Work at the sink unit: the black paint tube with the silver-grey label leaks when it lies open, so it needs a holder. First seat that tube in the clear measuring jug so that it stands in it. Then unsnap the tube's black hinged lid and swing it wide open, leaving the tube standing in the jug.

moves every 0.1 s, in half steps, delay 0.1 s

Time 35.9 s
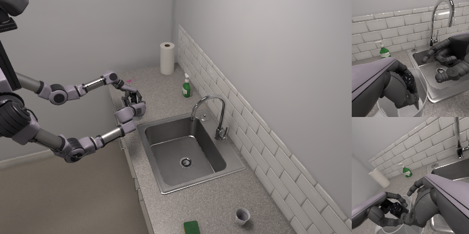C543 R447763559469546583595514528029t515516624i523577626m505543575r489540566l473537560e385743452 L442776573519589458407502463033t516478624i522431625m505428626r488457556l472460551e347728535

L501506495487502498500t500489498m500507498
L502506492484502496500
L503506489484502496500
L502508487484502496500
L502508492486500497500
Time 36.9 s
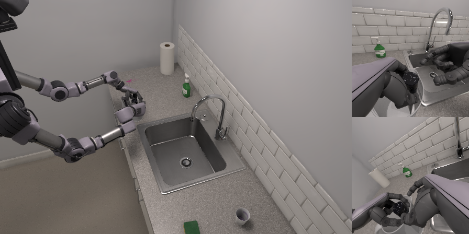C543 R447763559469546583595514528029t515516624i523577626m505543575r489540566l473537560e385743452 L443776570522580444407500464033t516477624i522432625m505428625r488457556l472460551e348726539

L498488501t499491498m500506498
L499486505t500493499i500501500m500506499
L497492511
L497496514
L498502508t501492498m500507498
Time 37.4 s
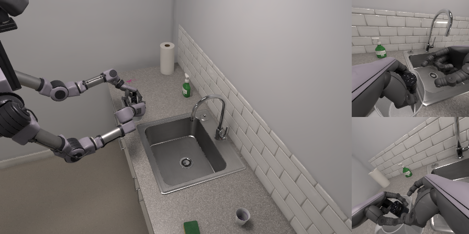C543 R447763559469546583595514528029t515516624i523577626m505543575r489540566l473537560e385743452 L443774572521580443407499464033t514477624i522431625m505427626r488457556l472460551e347726540

L499506503t501490498i500502499
L498510501t501489498i500503499m500508497
L499510503
L500506500
L501504497
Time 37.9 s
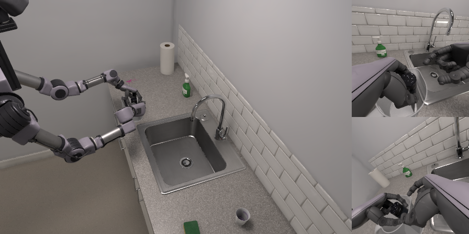C543 R447763559469546583595514528029t515516624i523577626m505543575r489540566l473537560e385743452 L442776573521580443407500464033t515477624i522432625m505427625r488457556l472460551e347725541

L502504492
L503504489
L504504488
L504504488
L503504489
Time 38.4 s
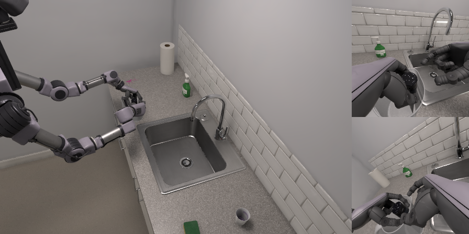C543 R447763559469546583595514528029t515516624i523577626m505543575r489540566l473537560e385743452 L443776571521580444407500464033t515477624i522432625m505428625r488457556l472460551e348726540

hold
hold
hold
L500496500
L498490501
L498488508
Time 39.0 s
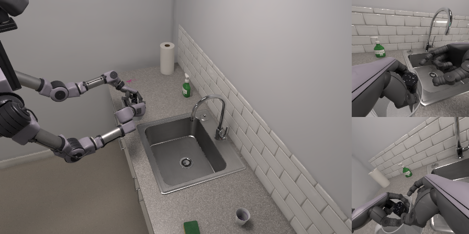C543 R447764559469546583595514528029t515516624i523577626m505543575r489540566l473537560e385743452 L443775570521580444407499464033t515477624i522432625m505428625r488457556l472460551e348726539

L495488515
L494492520
L492498521
L492500521
L493500516
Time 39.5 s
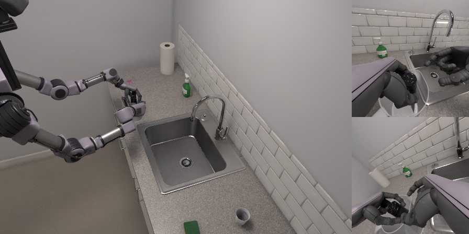C543 R447763559469546583595514528029t515516624i523577626m505543575r489540566l473537560e385743452 L442774574521580443407499464033t514477624i522432625m505427625r488457556l472460551e347725542

L498500508
hold
hold
hold
hold
L501500497507500503500t502489498i500501500
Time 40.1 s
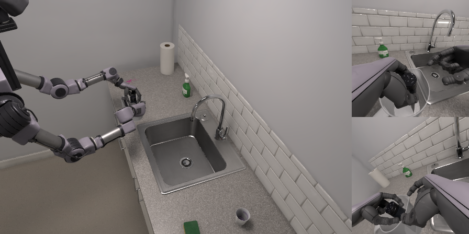C543 R447763559469546583595514528029t515516624i523577626m505543575r489540566l473537560e385743452 L441774576521580443407499464033t514477624i522432625m505427625r488457556l472460551e347725544

L502500496513500506500
L503500493518500506500
L501498495518500506500
L501500497515500505500
L502502499512500504500
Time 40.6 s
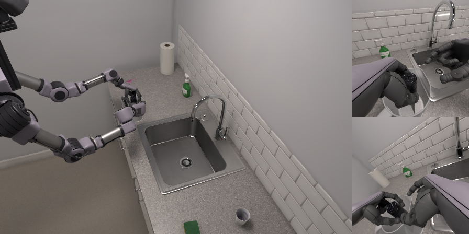C543 R447764559469546583595514528029t515516624i523577626m505543575r489540566l473537560e385743452 L441774575517587454407500464033t516477624i522431625m505427625r488457556l472460551e348726539

L500506500509500504500
L501508497507500503500
L501506497
L500504500
L500502500497500499500
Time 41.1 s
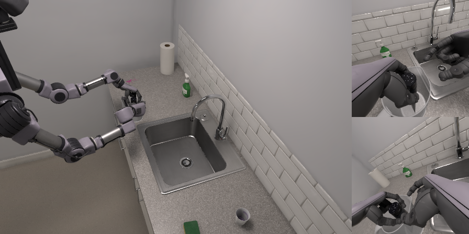C543 R447763559469546583595514528029t515516624i523577626m505543575r489540566l473537560e385743452 L441776575515590460407500464033t516477624i522431625m505427625r488457556l472460551e348727536

L502502496495500499500
L504502491492500498500
L504502488488500496500
L503502486484500493500
L505500485481500492500
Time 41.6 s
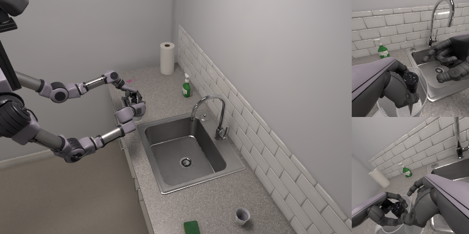C543 R447763559469546583595514528029t515516624i523577626m505543575r489540566l473537560e385743452 L442776573517587453407499464033t516477624i522431625m505428625r488457556l472460551e348726537

L504502488481500492500t499491498m500506499
L505502492487500494500t499493498i501501499
L502500496492500498500
L501500497
Li500501500m500505499
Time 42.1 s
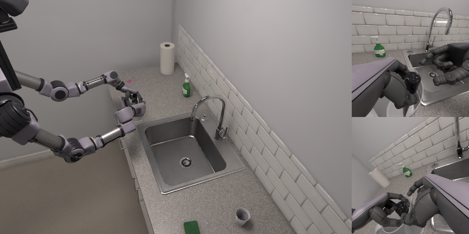C543 R447763559469546583595514528029t515516624i523577626m505543575r489540566l473537560e385743452 L443776570521580443407499464034t515478624i523431625m505428625r488457556l472460551e348726539

hold
L500500500t501494499m500504499
Lt500498500i500501500m500502500
L500502500t500501500i500500499m500499500
Li500499500
Lt500501500m500499500
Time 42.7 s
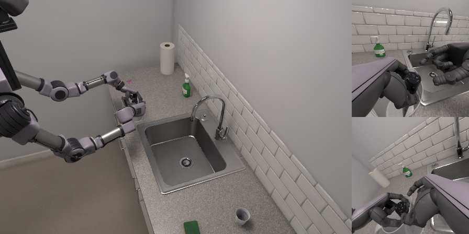C543 R447763559469546583595514528029t515516624i523577626m505543575r489540566l473537560e385743452 L443776570521580443407499464035t515479624i523430625m505427626r488457556l472460551e348726540

Lt500502500i500498500m500499500
Lm500498500
L499498503
L498498504t500503500
L498498504
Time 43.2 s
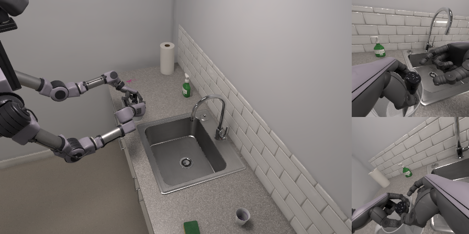C543 R447763559469546583595514528029t515516624i523577626m505543575r489540566l473537560e385743452 L443776570521580443407499464037t514479624i523428625m505426626r488457556l472460551e348726540

hold
L500498500
hold
hold
hold
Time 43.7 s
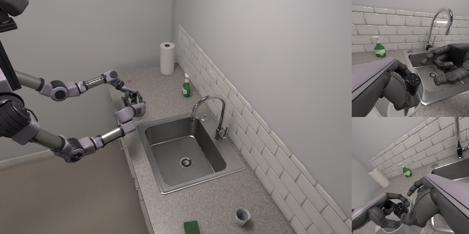C543 R447763559469546583595514528029t515516624i523577626m505543575r489540566l473537560e385743452 L443776570521580443407499464040t514482624i523428625m505424626r488457556l472460551e347726540

L497500502t500502500i500497500m500498499
L495500503
L495500503t500503500i500498500m500498500
hold
hold
Lt501501500
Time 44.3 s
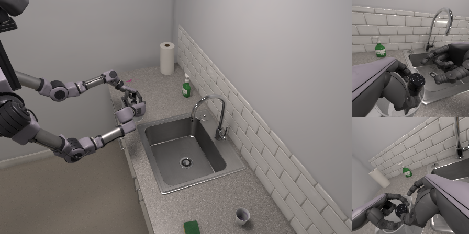C543 R447763559469546583595514528029t515516624i523577626m505543575r489540566l473537560e385743452 L442776571521579443407499464045t514483624i523425625m505422625r488457556l472460551e347726540

hold
Lt501501501
L498500501
hold
Lt499500500
Lt500500499
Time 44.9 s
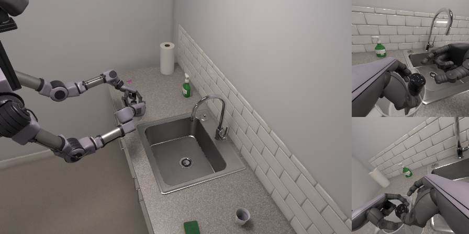C543 R447763559469546583595514528029t515516624i523577626m505543575r489540566l473537560e385743452 L442776571521579443407499464045t515484624i523425625m505422625r488457556l472460551e347727540

hold
Rt500501500i500499500 Lt500499500i500499500r500501503l500501503
R496506509503502501500
R486516520505506501500
R482520525507508503500 Lr500501502l500501502
R486520523504508502500 Lr500501502
R488514519503506501500 Li500499501r500501503l500501502
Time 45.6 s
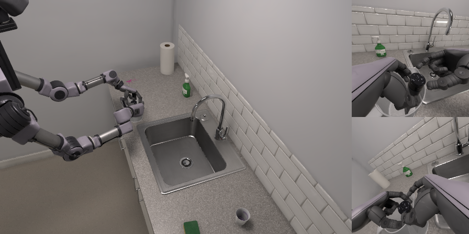C543 R445767563471543586596515525028t515517624i523576626m505543575r489540566l473537560e383743454 L442776571521580443407499464045t515483624i523424625m505422625r488458560l473461555e347727540

R489510516503506501500 Lt500501500r500501504l500501503
R493508511503504501500
hold
R500500500 Lr500500502l500500501
Li500499500l500500501
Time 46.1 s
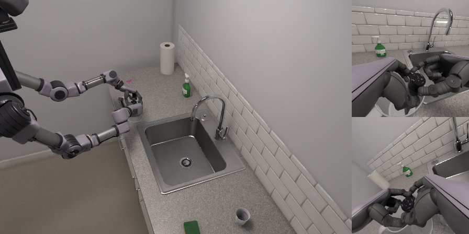C543 R443769566474541588597514522028t515517624i523576626m505543575r489540566l473537560e380743457 L442776571521579443407499464046t515484624i523423626m505422625r489460564l473462558e347727540

Ll500500501
Ll500500501
Rt500502500i500497500 Lr500500501
Rt500504500i500495500
Rt500504500i500495500
Rt500504500i500496500
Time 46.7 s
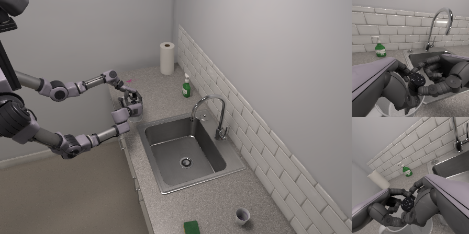C543 R443769566474541587597515522024t515519624i523572626m505543575r489540566l473537560e380743456 L442776571521579443407499464046t515484624i523423626m505422625r489459566l473462559e347727540

Rt500503500
Rt500510498i499489497m500500499r500500499l500500499
Rt502525493i498475491m500500497r500500497l500500498
Rt503535488i497466485l500500497
Rt504530490i498470488m500500497r500500497
Rt505529491i498472489m500500497r500500497l500500498
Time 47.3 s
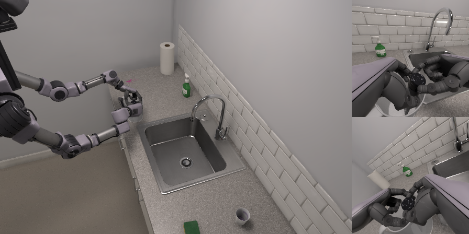C543 R443769567474541588596515522017t513523624i522568625m505543572r489540564l473537557e380743457 L442776571521580443407499464046t515484624i523423626m505422625r489459566l473462559e347727540

Rt505525493i498476492m500500497l500500498
R499500503t504519495i498481494m500500497r500500497l500500498 L497500499
R499500505t504514497i499486496m500500497r500500497l500500498 L495500499
Rt503509498i499490497m500500497l500501498
R499500503t502506499i499493498m500500497r500501497l500501498
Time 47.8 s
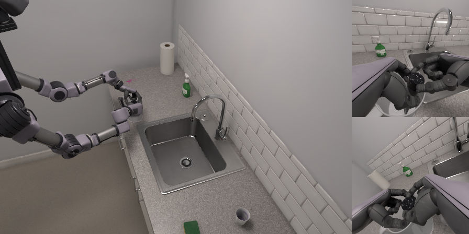C543 R443769567474541587596515522018t514523624i522568625m505544567r489540559l473538554e380743457 L441776571521580443407499464046t515483624i523423626m505422625r489459566l473462559e346727540

Rt502505499i500495499m500500497
Rt502507499i500493499m500501498r500501499l500501499
Rt502512498i499489498r500501500
Rt502515497i499485496r500501500l500501499 Lt501501500
R497500499t502514497i499487496m500501499r500501499l500501499
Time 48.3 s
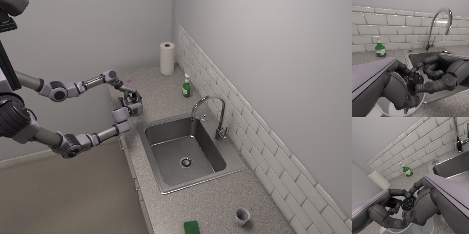C543 R443769567474541587597514522019t515522624i522569626m505544564r488542557l473539552e380742457 L441776571521579443407499464046t515483624i523423626m505422625r489459566l473462559e346727540

Rt502512498i499488497r500501499
Rt502509499i499491498l500501499 Lt500501500
hold
Rt502508499i499492498
Rt502505499i500495499m500499501r500500501l500500501 Li500501500m500501500
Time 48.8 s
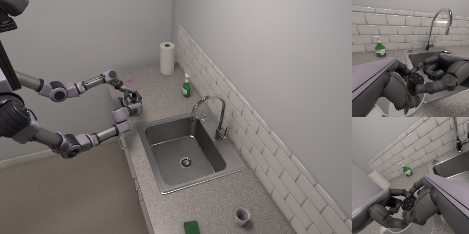C543 R442769567474541587597515522020t515522624i522569626m505545563r488543556l472540551e380743457 L441776571521579443407499464046t515484624i523423626m505422625r489459566l473462559e346727540

Rt501504499m500499502r500499502l500499502 Lt500496500i500505500m500504500
Ri499496499m500499504r500499503l500498503 Lt500495500i499506500m500505500
Rm500499504r500498504l500498503 Li499506500m500505500
Rt501509499i499493499r500499502 Lt500496500i499506500m500505500
Rt502511498i499489497m500500499r500500499l500501499 Lt500501500i499506500m500505500
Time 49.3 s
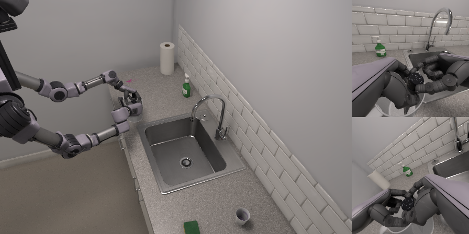C543 R442769567474541587597515522020t515522624i522569626m505544567r488541560l473538554e380743457 L441776571521579443407499464037t515480624i523428626m505427625r489459566l473462559e346727540

Rt502513498i499488497m500500497l500501498 Lt500499500i500502500m500501500
Rt502510498i499490497r500501497 Lt500493499i500503499m500502499r500500499l500500499
Rt502508499i500493499m500501498l500501498 Lt501487498i500504498m500503498r500500497l500500497
Rt502507499i500494499 Li500506498m500504498
Ri499495499m500501500l500501500 L500500500t501487498i499507499m500506499r500500497
Rt501505499i499495499m500500502r500500501l500499501 Li499508499m500506499r500500497l500500498
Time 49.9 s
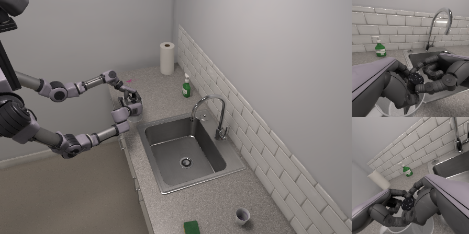C543 R442769567474541587597515522020t515522624i522569626m505545564r488542557l472540552e380743457 L441776571521579443407499464035t515479624i523430625m505428625r489459564l473462557e346727540

Rt501504499i500496499m500499503r500499503l500499502 Ll500500498
Ri500497499m500499503l500499503 Lr500500497l500500498
Rt501503500m500499503r500499503l500499503 Lr500499497l500499498
Rt501506499i499495499m500500503r500500502
Rt501511499i499490498m500500501r500500501 Lr500499497l500499498
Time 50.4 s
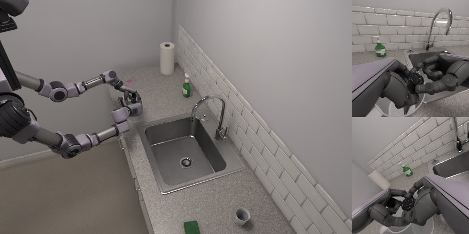C543 R442769567474541587597514522020t515521624i522569626m505543568r488541560l473539555e380743457 L441776571521579443407499464035t515479624i523430626m505429625r488459559l473462554e346727540

Rt502516497i499485496m500501498r500501498l500500498
Rt503528491i498474490m500500497
Rt505541483i497462481m500500497 L500502500r500499499l500499499
R500498500t506543481i497460479m500500497r500501498l500501498
Ri497460478r500501498
R501496497t508540483i497461480m500501498r500501498
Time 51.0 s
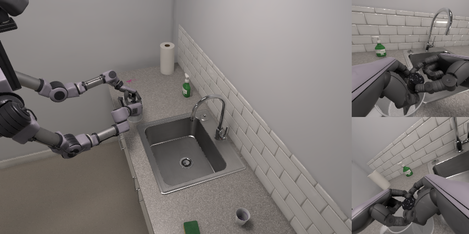C543 R442768567474541587596515522017t513525624i522568625m505544565r488542558l473539553e380743457 L441776571521579443407499464035t516479625i523430626m505429625r488457556l472460552e346727540

R502494496t507537485i497463482l500501499
R504490495t507533488i497467485m500501499r500500499l500501499
R504488495t507527491i498472489 L500502500
R505488492t507523494i498477492m500500499
R504490491t506519495i498480494 L498504501t499488497l500499499
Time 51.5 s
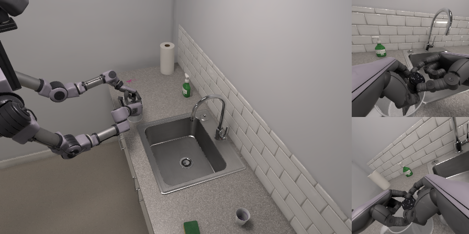C543 R443767567474541588596515522018t514524624i522568625m505545563r488543556l472540551e380743457 L441776571521580443407499464035t516479625i523430626m505429625r488457556l472460552e346727540

R502494492t504518496i498482495
R500496493
R501498495t504523494i498479493
Rt504524493i498478492
hold
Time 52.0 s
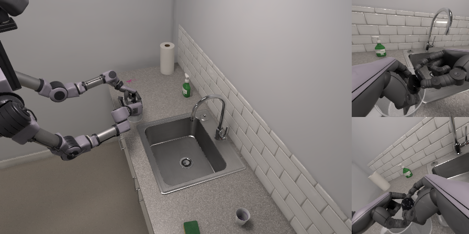C543 R443765565474541588597514522019t515523625i522567626m505545563r488543556l472540551e380744455 L441776571521579443407499464035t516479624i522430626m505429625r488457556l472459551e346727540

hold
Rt503516496i499485495
Rt501504499i500497499
Rt500499500i500501500
hold
Rt500499500i500501500
hold
Rt500497500i500504500
Rt501495500i501506500m500499504r500499504l500499503
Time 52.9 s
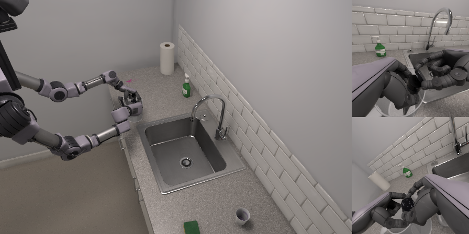C543 R443766565474541587597514522023t514520625i522570626m505545563r488543556l472540551e380744455 L441776571521579443407499464035t515479624i522430626m505429625r488457556l472459551e346727540

Rt501496500i501505500m500499506r500499505l500499504
Rt500499500i500502500r500499505l500499504
Rt500502500m500500506r500499505l500499504
Rm500500506r500499505l500499504
R498500501r500499504l500499503
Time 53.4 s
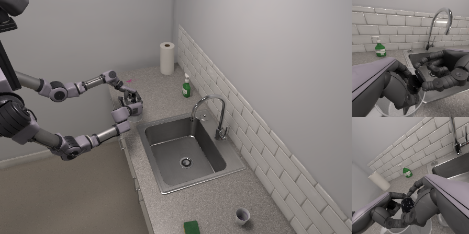C543 R443766565474541587597515522027t515517625i523575626m505544570r489541563l473539556e380744455 L441776571521579443407499464035t515479624i522431626m505429625r488457556l472459551e346727540

R495502508l500499502
R494506513m500500501
R493506516
R494504513
R497502507
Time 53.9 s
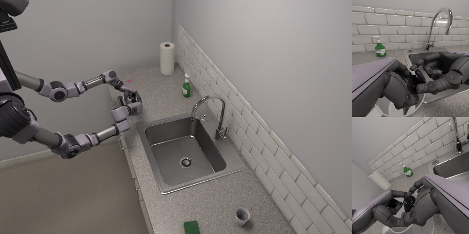C543 R442767567474541587596515522026t515518625i523575626m505544574r489540566l473538559e380743457 L441776571521579443407499464035t515479624i522431626m505429625r488457556l472459551e346727540

hold
hold
R498500501t500501500i500499500
Rt500505500i500495500
R500500500t500508500i499492500
Rt500510500i500494500
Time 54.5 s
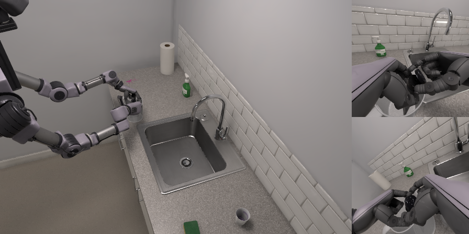C543 R442767568474541587597514522024t515519625i523573626m505544574r489540566l473538559e379743458 L441776571521579443407499464035t515479624i522431626m505429625r488457556l472459551e346727540

Rt500505500i500494500
Rt500504500i500495500
Rt500502499i500496499
Rt500507498i499493498m500500498r500500498l500500498
Rt501510497i499491497m500500497r500500497
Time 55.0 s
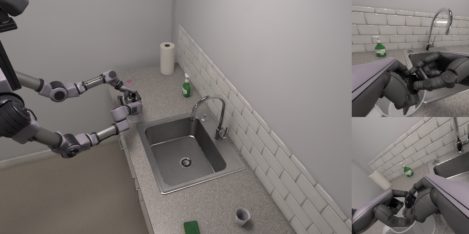C543 R442767568474541587597515522011t515528625i522564626m505544574r489540566l473538559e380743457 L441776571521579443407499464035t515479624i522431626m505429625r488457556l472459551e346727540

R500498500m500500497l500500497
Rt501510498i499492498m500500497r500500497
Rt501508498i500494498m500500497r500500497l500500498
Rt500502500i500500501m500500497l500500498
R501498497t499498501i500504502m500500497r500500497l500500498
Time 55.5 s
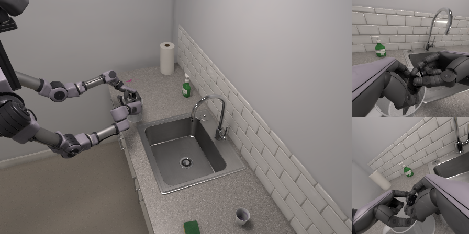C543 R442766568474541587597514522000t516535623i521556623m505544570r489541561l473538556e380743457 L441776571521579443407499464035t515479624i522430626m505429625r488457556l472459551e346727540

R500494493i500503501r500501498l500501498
R502490487t499501500i500499500r500501499l500501499
R502488485t500498501i500503501m500500503r500500504l500500503
R503490482t500497501i500504501m500500506r500498507l500499505
R503494482m500500506r500499506
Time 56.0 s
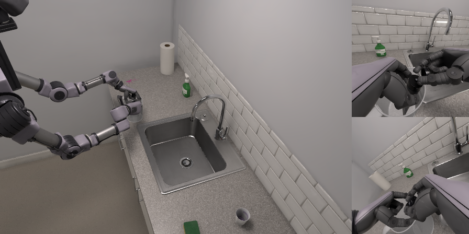C543 R442764566474541588597514522004t515533624i521559625m505544567r488541560l473538554e379744456 L441776571521579443407499464035t515479624i522431626m505429625r488457556l472459551e346727540

Rm500500505r500500504l500500503
Ri500501500
hold
R501500497 L500500500t502488498
R501500490
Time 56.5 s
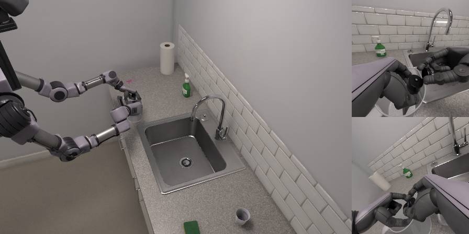C543 R443764563474541587597515522009t515530625i522563626m505544574r489540566l473538559e379744454 L441776571521580443407499464035t515479624i522431626m505429625r488457556l472459551e346727540

R502502485
R504506479
R504508479
R504512479
R503514482
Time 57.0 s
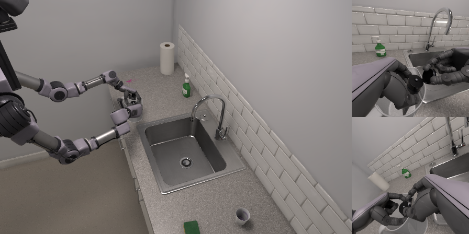C543 R443765559474541587597515522009t515530625i522563626m505544574r489540566l473538559e379746451 L441776571521579443407499464035t515479624i522431626m505429625r488457556l472459551e346727540

R502514487
R500510493
hold
hold
hold
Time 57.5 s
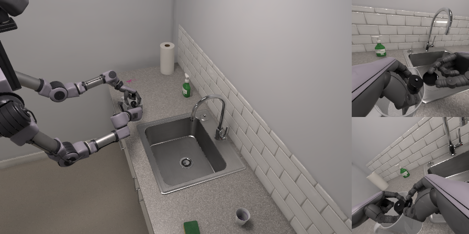C543 R444767556474541587596515522009t515530625i522563626m505544574r489540566l473538559e378747448 L441776571521579443407499464035t515480624i522431626m505429625r488457556l472459551e346727540

R499484494t500497500i500502500 L498500497t501493499i500504499m500503499
R496466486t500494500i500507500 L496500493t500499500i500501500m500501500
R492456472t500491500i501509500 Lt500501500i500499500m500499500
R489454458t500492500i501508500
R485454448 Lt500501500i500499500m500499500
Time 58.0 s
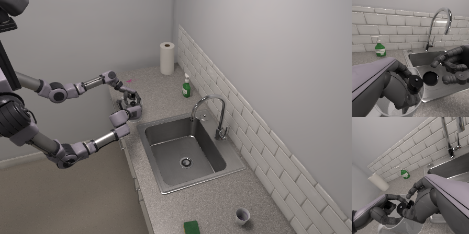C543 R443761553474541588597514522017t515525625i522569626m505544574r489540566l473538559e377748446 L441776570521580443407499464036t515481624i523430626m505429625r488457556l472459551e345728539

R485456444 L500496500t500501500i500499500m500499500
R487462452 L499480505t500504500i500496500m500496500
R490472464 L497460514t500504500
R494484483 L492442521r500500501l500500501
L491430524t500499500i500497500r500501505l500501504
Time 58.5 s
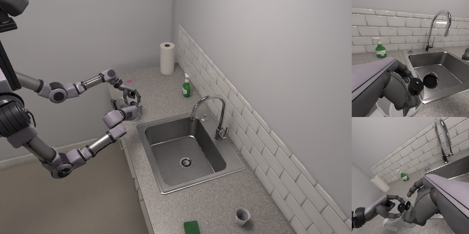C543 R439750540474541588597515521024t515520625i523573626m505544574r489540566l473538559e375751435 L440771571521579443407499464043t515484624i523426626m505425625r488457556l472459551e345728539

R500500500 L491424524i500498499r500503506l501503505
L493426523i500499499r500502507l501502506
R500500500 L492440519t500499500r500501505l500502505
L495452515t500499500
L497474507r500500502
